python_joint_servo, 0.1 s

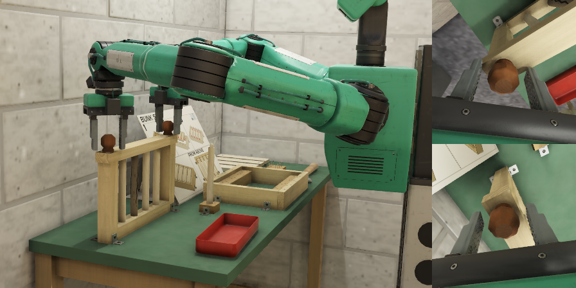R joints 110 20 -102 88 -71 86 -2, 608 -43 241, 0 0 -100, -92 39 0, 56. L joints 108 45 -101 88 102 -92 -8, 649 284 241, 0 0 -100, -77 -64 0, 56. Torso joints 586. Camera 68 1591 475, 23 -96 -16, -97 -24 3
right.servo_j([1.918, 0.356, -1.782, 1.538, -1.244, 1.500, -0.031])
right.gripper.move(0.056)
left.servo_j([1.882, 0.780, -1.763, 1.532, 1.787, -1.601, -0.145])
left.gripper.move(0.056)
torso.move(0.586)

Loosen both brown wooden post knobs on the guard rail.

right.servo_j([1.948, 0.349, -1.828, 1.537, -1.210, 1.469, 0.490])
left.servo_j([1.858, 0.783, -1.728, 1.530, 1.769, -1.619, -0.679])
